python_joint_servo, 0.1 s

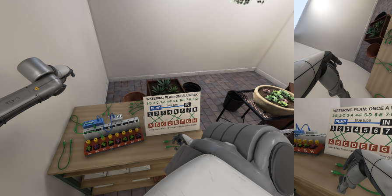R joints -48 35 -4 112 25 -12 53, 246 -460 43, 33 45 -83, 81 -59 0, 12, tips 16 31 122, 18 71 123, 7 47 80, -11 43 72. L joints 83 18 -73 72 42 -47 20, 809 -147 435, 50 8 -86, -48 85 -20, 73, tips 9 10 133, 16 -112 134, 7 -47 80, -11 -43 71. Torso joints 912. Base. Head -46 42. Camera 112 -63 817, 52 -53 -67, -72 -70 0
right.servo_j([-0.842, 0.606, -0.061, 1.956, 0.443, -0.205, 0.921])
right.gripper.move(0.012)
right.move_thumb(0.016, 0.031, 0.122)
right.move_index(0.018, 0.071, 0.123)
right.move_middle(0.007, 0.047, 0.080)
right.move_ring(-0.011, 0.043, 0.072)
left.servo_j([1.443, 0.315, -1.272, 1.260, 0.730, -0.813, 0.347])
left.gripper.move(0.073)
left.move_thumb(0.009, 0.010, 0.133)
left.move_index(0.016, -0.112, 0.134)
left.move_middle(0.007, -0.047, 0.080)
left.move_ring(-0.011, -0.043, 0.071)
torso.move(0.912)
base.move(0.000, 0.000, 0.000)
head.move(-0.800, 0.733)

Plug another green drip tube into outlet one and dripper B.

right.servo_j([-0.824, 0.593, -0.064, 1.952, 0.433, -0.221, 0.919])
right.move_index(0.017, 0.071, 0.123)
left.servo_j([1.443, 0.314, -1.272, 1.259, 0.731, -0.812, 0.346])
left.move_thumb(0.009, 0.009, 0.133)
left.move_index(0.017, -0.112, 0.134)
left.move_middle(0.007, -0.047, 0.079)
left.move_ring(-0.010, -0.043, 0.071)
head.move(-0.798, 0.733)
